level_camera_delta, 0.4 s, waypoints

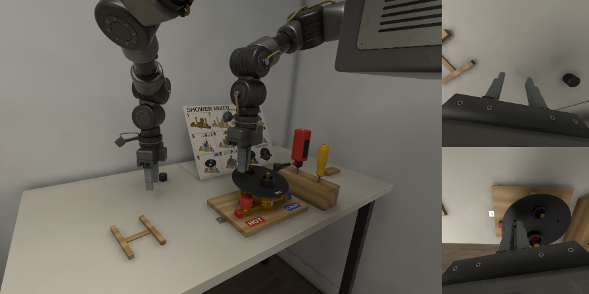R 75 248 637, 0 100 0, 65 0 76, 8. L -199 325 672, 0 100 1, 4 -1 100, 44. Base. Camera 386, 1 29 96, 100 -4 0

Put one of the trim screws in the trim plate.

R499514500500500500492 L500500500 B500500500
